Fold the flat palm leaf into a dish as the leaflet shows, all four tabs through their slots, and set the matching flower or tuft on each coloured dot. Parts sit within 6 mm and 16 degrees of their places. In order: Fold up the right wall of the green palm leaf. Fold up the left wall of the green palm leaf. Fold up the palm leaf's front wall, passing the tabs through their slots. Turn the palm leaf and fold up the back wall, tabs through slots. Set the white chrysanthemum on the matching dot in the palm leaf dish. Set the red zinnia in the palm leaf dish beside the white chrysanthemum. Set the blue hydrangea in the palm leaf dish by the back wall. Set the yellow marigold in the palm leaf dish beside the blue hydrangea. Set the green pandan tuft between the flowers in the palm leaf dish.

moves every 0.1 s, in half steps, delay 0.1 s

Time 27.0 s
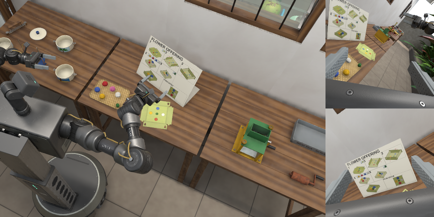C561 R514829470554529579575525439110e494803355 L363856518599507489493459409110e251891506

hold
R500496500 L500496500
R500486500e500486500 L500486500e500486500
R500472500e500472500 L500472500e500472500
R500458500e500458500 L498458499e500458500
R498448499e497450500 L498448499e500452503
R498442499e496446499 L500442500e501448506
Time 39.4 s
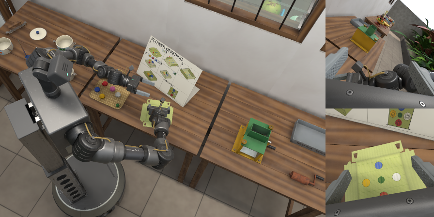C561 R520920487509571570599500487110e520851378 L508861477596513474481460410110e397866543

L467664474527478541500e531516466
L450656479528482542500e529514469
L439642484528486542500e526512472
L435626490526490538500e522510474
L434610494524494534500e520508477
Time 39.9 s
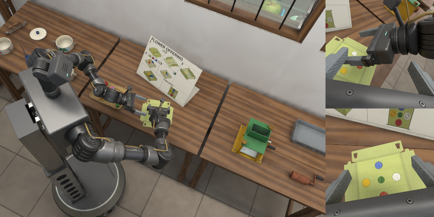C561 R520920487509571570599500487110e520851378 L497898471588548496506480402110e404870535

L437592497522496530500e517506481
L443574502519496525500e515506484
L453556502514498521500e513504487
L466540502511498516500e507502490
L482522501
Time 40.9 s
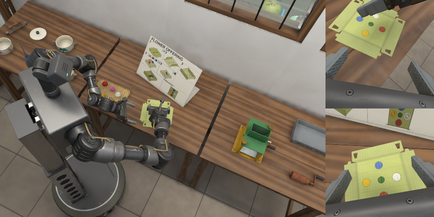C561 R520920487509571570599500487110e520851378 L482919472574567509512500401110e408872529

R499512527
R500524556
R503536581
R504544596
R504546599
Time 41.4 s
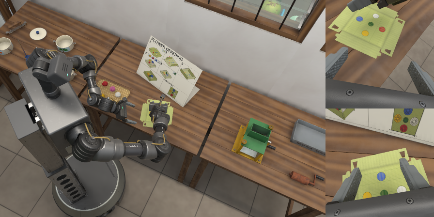C561 R521925498509571570599500487070e517853388 L482919471574567509512500401110e408872529

R502548592
R502548567
R500546536
R501536511
R501526498
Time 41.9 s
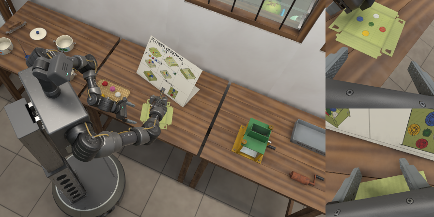C561 R521937515509571570599500487070e504857412 L482919472574567509512500401110e408872529

hold
hold
R500502500500500500500
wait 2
R499502489
R498504476500502500500
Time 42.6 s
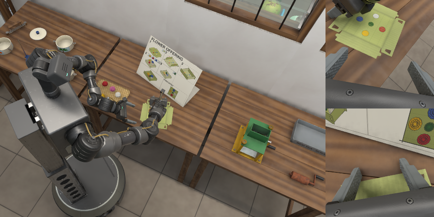C561 R521939515509571570599500487070e502858413 L482919471574567509512500401110e408872529

R503504454496510502500
R506504436489518504500
R512506416482528507500
R512506409477534507500
R511506400474534508500
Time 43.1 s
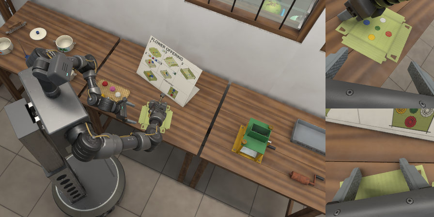C561 R522939502516575564597501475070e508859399 L482919471574567509512500401110e408872529

R507506402474530508500
R500506414478520509500
R495506438482508507500
R494506462488502506500
hold
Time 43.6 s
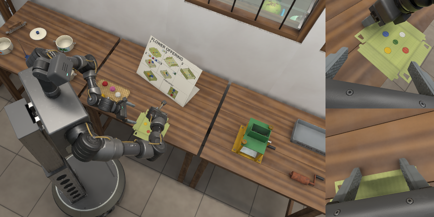C561 R523939485522585548591500459070e512859391 L482919471574567509512500401110e408872530

hold
R499504494
hold
hold
hold
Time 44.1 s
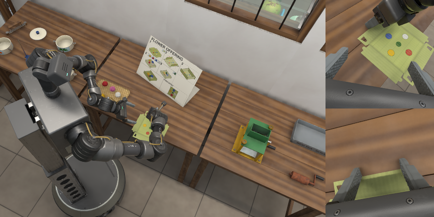C561 R522939483521586546591500459070e513859390 L482919472574567509512500401110e408872529

R500484493500498500460 L523512487499500504460
R502466484502494501460 L545524474498498506460
R507464468509482502460 L566536460498498509460
R510480447512472501460 L574542453499498512460e499550416
R513496434513464503460 L577550453499498512460
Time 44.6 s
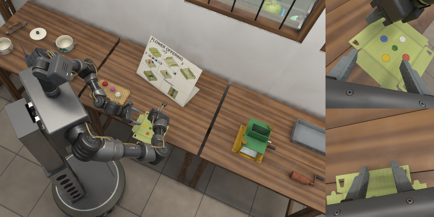C561 R523935479517585550594501466033e515856385 L491924466571570509513500401070e408876524

R513500434514462501500 L571556456499498512460
R511502433514462501500 L549558472498500506460
R510504435514464501500 L523554487498500503466
R510502435514464501500 L504542498
R510502435514462501500 L500526497
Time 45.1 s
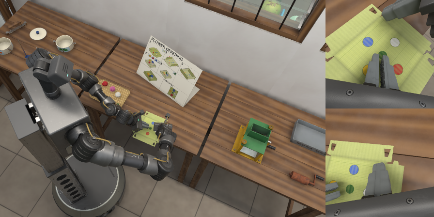C561 R526935462499579562600504496000e520853365 L503937459566574509514500401000e411883506

R510502432514462501500 L498514499
R512502431513462503500
R511504430513464503500
R512502431514462501500
R509504429514464501500 L498506499500502503500
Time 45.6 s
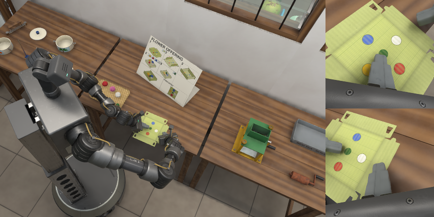C561 R528935446478571567596504527000e521848354 L503939459567574509514499401000e411883505

R511504433514464501500
R507526442512468501500
R502546458509474502500
R483550487504484501500
R470534510
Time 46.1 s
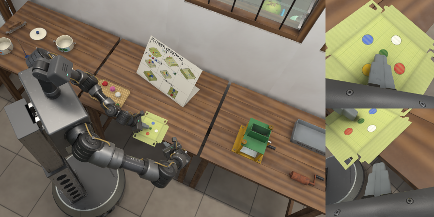C561 R530941432460564566586500551000e522848355 L503939459566574509514500401000e411883505

R472516516500498500500
hold
hold
hold
R497484513 L500508500
R493466522 L500510500
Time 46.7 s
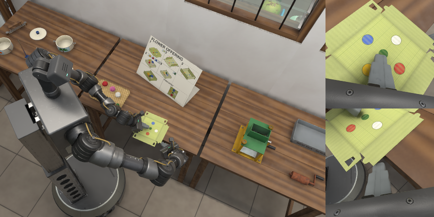C561 R526944434459564565585500553000e520851358 L503939459566574509514500401000e411883505

R491456528
R486460527
R480470530
R470480532
R459482537
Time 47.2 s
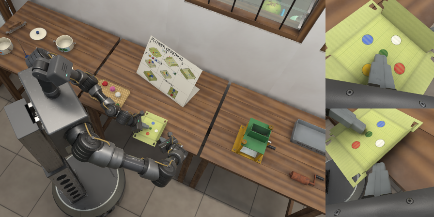C561 R523936440460564565585500553000e522847356 L503939459567574509514500401000e411883505

R455482539
R460496532
R470514522
R482526514
R491526508
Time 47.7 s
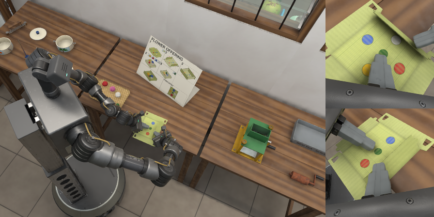C561 R513934448460564565585500553000e521848357 L503939459567574509514500401000e411883505

R499520504
hold
R503494500
R508482496
R526482490
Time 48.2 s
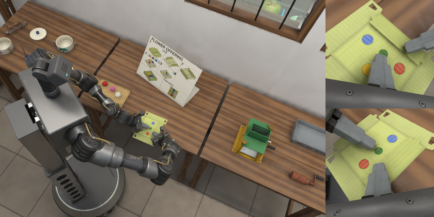C561 R512937449459564565585500553000e521850358 L503939459567574509514499401000e411883505

R542494482
R547498481
R543494483
R538492484
R534496486
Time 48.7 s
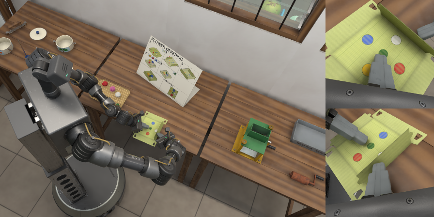C561 R520934446459564565585500553000e522847358 L503939459567574509514500401000e411883505

R522500491
hold
R503502500
hold
hold
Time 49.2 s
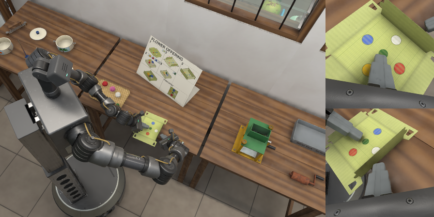C561 R525934444459564565585500553000e523846359 L503939459567574509514499401000e411883505

hold
hold
hold
R503502500
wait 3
R496476505498498499500 L490488500500500500500
R487456510497496498500 L476470499501500498500
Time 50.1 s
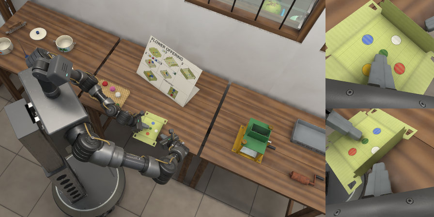C561 R525934443459564565585500553000e523846359 L503939459567574509514500401000e411883505

R465456529489486491500 L441468498502498494500e488490539
R437480545483478487500 L408486495501496488500e494486544
R423500557478472483500 L385502495503496487500e508482536
R429518554479474484500 L384510499503496487500e522484514
R454542537486482489500 L400528502501496488500
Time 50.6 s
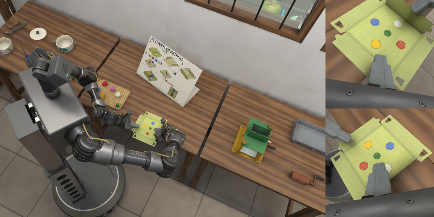C561 R513928452457575551576499565000e526840365 L485935458572569511516500401000e410880513

R477562517492490494500 L422546500503496490500e475522473
R493560500 L469550494e460530470
R498538499 L511538489
R500518500 L526520492
L515508497
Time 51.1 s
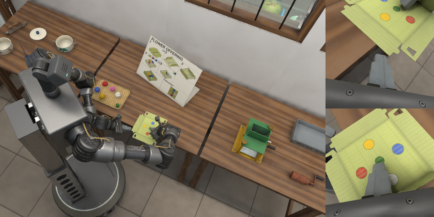C561 R509939456457579544572500570000e524845377 L475944457575565514518500402000e406884509

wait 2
L502500501
hold
L508494503
R500510500 L517478508
L527462511
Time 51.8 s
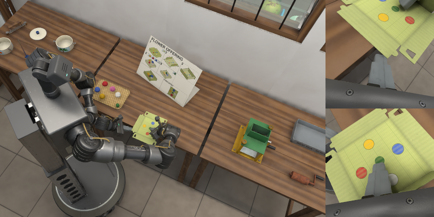C561 R509939456457579544572500570000e524845377 L477944457575565513518500402000e407884508

L531458509
L534464506
L539476502
L550482498
L560480494
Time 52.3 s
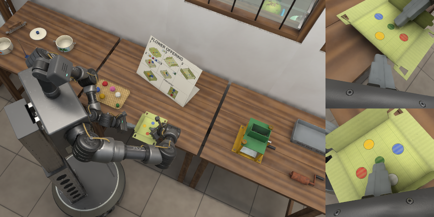C561 R509939456457578545572499570000e524845377 L485935458575565513517500402000e412880511

L560486491498500499500
L549504492
L529522495
L517526498
L510524500
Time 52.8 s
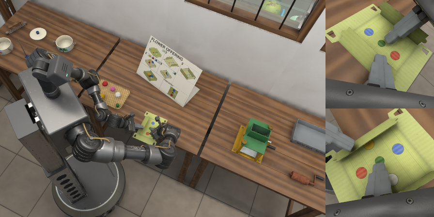C561 R509939456457578545572500570000e524845377 L495935456575564513518500402000e413880508

L504518501
L500504503
L498488503
L487480507
L471486515
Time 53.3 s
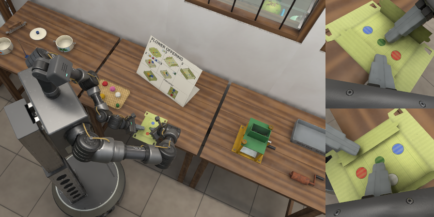C561 R509939456457578545572499570000e524845377 L496937456575564513518500402000e413881507

L457498520
L459498521
L464494518
L468494516
L472498514
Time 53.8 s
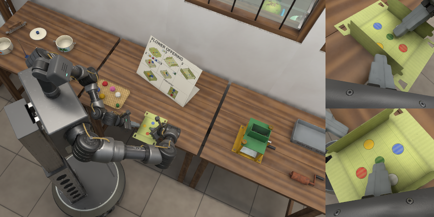C561 R509939456457578545572499570000e524845377 L488934460575564513517499402000e411880513

hold
hold
L502502501
hold
hold
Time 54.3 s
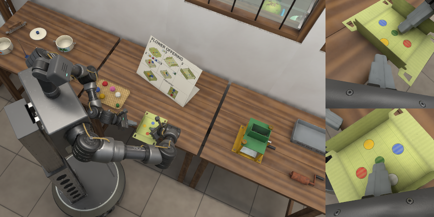C561 R509939456457578545572499570000e524845377 L484934462575564513517500402000e410879515

hold
hold
L503502500
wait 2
L502500501
hold
L500500500
L491502483500506500500
L476502459500516500500
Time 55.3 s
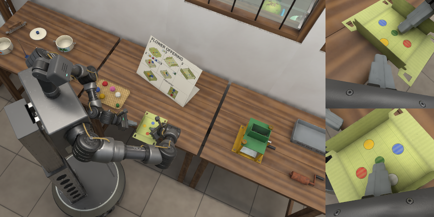C561 R509939456457578545572499570000e524845377 L484934462575564513518500402000e410879515

L468504430500522500500
L471506410500524500500
L494510400500520500500
R500510500 L524514403
L545532421500504500500
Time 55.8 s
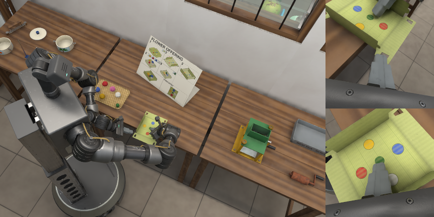C561 R509939456457579545572499570000e524845377 L478935445577564501502500400000e411881508

L554550446
L549548485
L543530513
L526512522
hold
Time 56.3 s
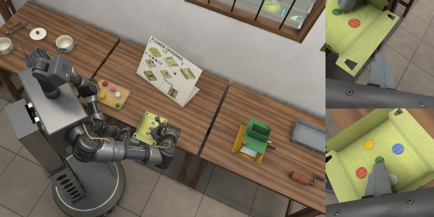C561 R509939456457578545572500570000e524845377 L489943435577564501501500400000e413884496

L505500506
hold
hold
R498514499 L514484505
R498516499 L522466507
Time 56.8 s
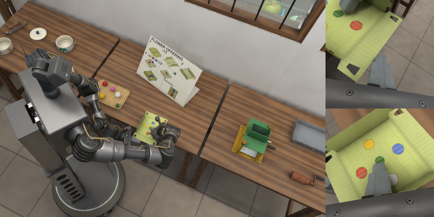C561 R509939456457578545572499570000e524845377 L490944436577564500500500400000e413884497

L530458513
L531466519
L530476523
L526484522
L525488520
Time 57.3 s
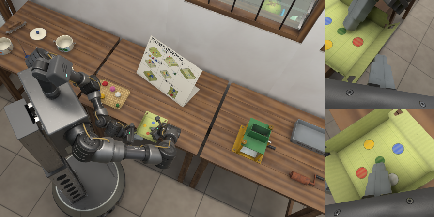C561 R509939456457578545572499570000e524845377 L495936438577564500500500400000e416882500

L521492516
L517496513
L510500513
L509502512
L509502512
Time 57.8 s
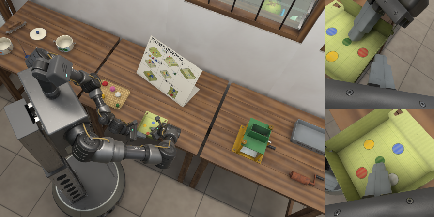C561 R509939456457578545572499570000e524845377 L499935441577564500500500400000e416881502

hold
L505502504
R497510498 L497504488
R495506496 L490504470
R495504496 L489504469
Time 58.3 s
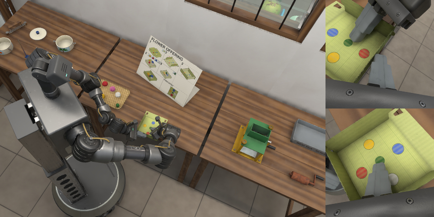C561 R509939456457578545572499570000e524845377 L499935441577564500500500400000e416881502

hold
hold
hold
hold
R497474500 L500474500
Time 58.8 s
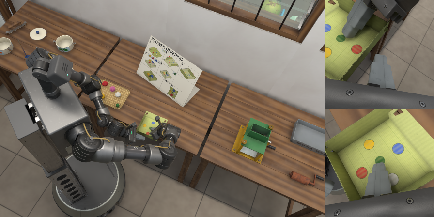C561 R509939456458579545572499569000e524845377 L498935437577564500500500400000e417881499

R498444499499502502528 L499450504
R506426502500512500500 L500440533500504500500
R510436503500522500500 L498456564500508500500
R514458505500532500500 L500476596500512500500e452492595
R517478508499538502500 L500492606500512500500
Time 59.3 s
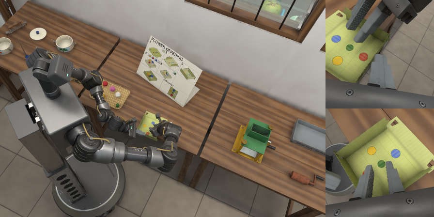C561 R510928456461579547577500564028e527839371 L498926443577564499498500400000e417878508

R518494503499540502500 L497502612500514500500
R520498503500542500500 L499502610500514500500
R520500503498542499500 L499504610500514500500
R520502503498542499500 L497502612500514500500
R519500505500542500500 L496504613500514500500
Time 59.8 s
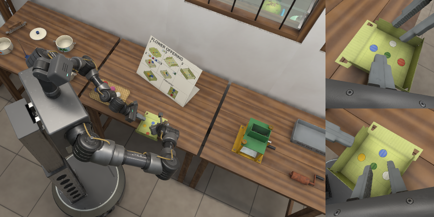C561 R514925457478579557593501536028e526842362 L498925469576564490487500401000e405873530

R519502502499542502500 L497502612499512502500
R520500503500542500500 L497504612499512502500
R519502502498540499500 L499504610500512500500
R520502500498542499500 L499520603500514500500
R519500502498542499500 L499536587500512500500
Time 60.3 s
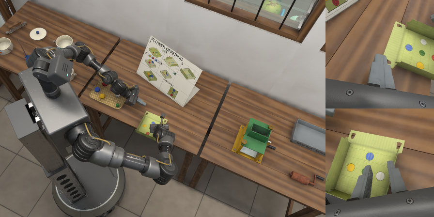C561 R519925458498580560600501502028e523845358 L497926496574564482477500403000e397862547

R519502502498542499500 L499552557
R519508502500540500500 L496560525
R518522499500538500500 L499544502
R515540497500532500500
R508560499498520499500
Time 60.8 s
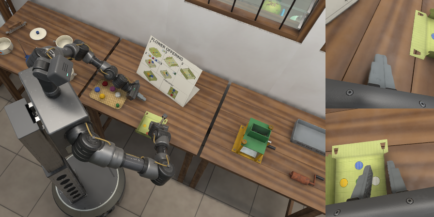C561 R524927458518580557595501469028e521850358 L497937508573564478472500404000e395862547

R503568500
R500548500500502500500
R500522500
hold
L498500499
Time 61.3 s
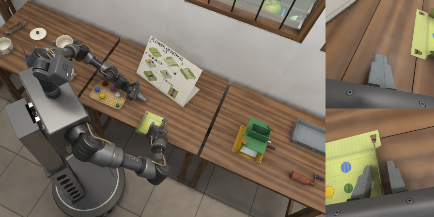C561 R525938458523581554592501460028e517857361 L497937508573564478472500404000e395862547

R498500499
hold
hold
R498498499
hold
hold
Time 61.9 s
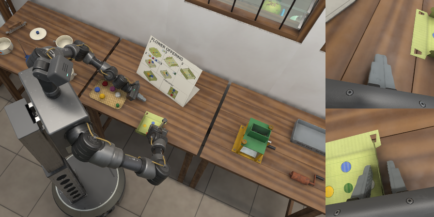C561 R525938458523581554592501460028e517857360 L497937508573564478472500404000e395862547

hold
R500500500500500500493
hold
hold
R500500500500500500493
hold
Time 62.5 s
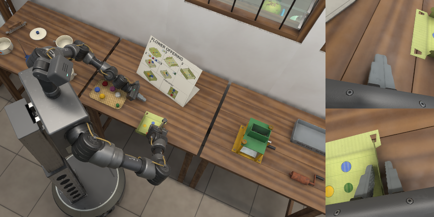C561 R525938458523581554592501460015e517857360 L497937508573564478472500404000e395862547

R499500502500500500495
hold
R500500500500500500497
hold
R498500499500500500497
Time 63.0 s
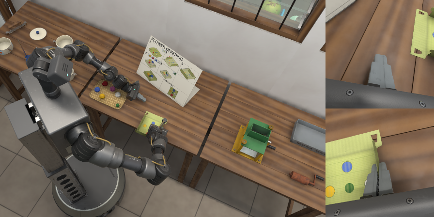C561 R525938458523581554592501460001e517857360 L497937508573564478472500404000e395862547

R498500499
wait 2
R500500500
R500496503
R501482511500492500500
R505468524500482500500 L502500501
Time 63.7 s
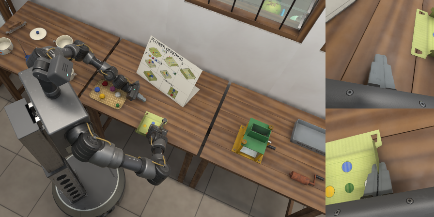C561 R525938458523581554592501460000e517857360 L497937508573564478472500404000e395862547

R506466535500470500500 L503500500
R504476544500464500500 L506500499
R503486548500462500500 L506500499
R501492551500460500500 L507500500
R501496548500460500500 L507500500
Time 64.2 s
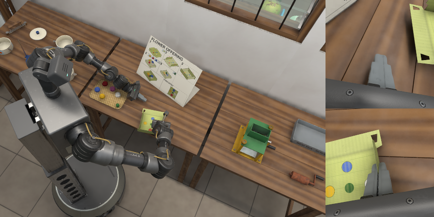C561 R526932468506581559599500489000e521851370 L498937508573564478472500404000e396862547

R501498548500460500500 L508500499
R501496548500460500500 L507502500
R502496547500460500500 L507502500
R500496546500460500500 L507500500
R500498546500460500500 L506500499
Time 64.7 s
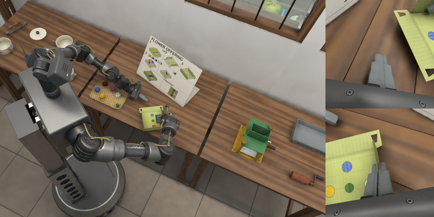C561 R526932479489581558598500519000e522847382 L500937508573564478472500404000e398862546

R500498543498464499500 L506500499
R502496537498468499500
R502496524500480500500
hold
hold
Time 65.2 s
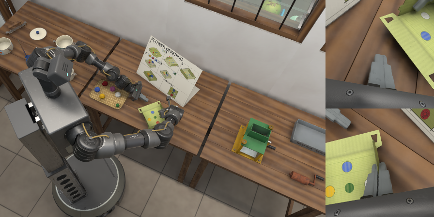C561 R526931487475581553590500543000e520842401 L501938508573564478472500404000e399863545

hold
hold
hold
L524500488
L547500475500502500500
